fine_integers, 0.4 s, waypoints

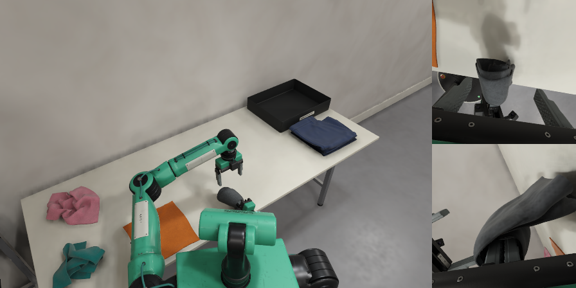R 542 -80 956, 90 43 -1, -13 25 -96, 4. L 584 -76 1047, -7 -3 -100, 44 -90 0, 101. Base. Camera -327 80 2039, 75 -8 -65, -14 -99 -3
54242,-8025,95593,-12293,10558,-6503,366,58375,-7574,104692,30429,7007,-1200,10065,0,0,0

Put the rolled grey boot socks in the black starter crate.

54343,-8084,95638,-11366,11366,-5379,0,58019,-6752,104814,30410,6997,-1288,10063,-8,-1,-1
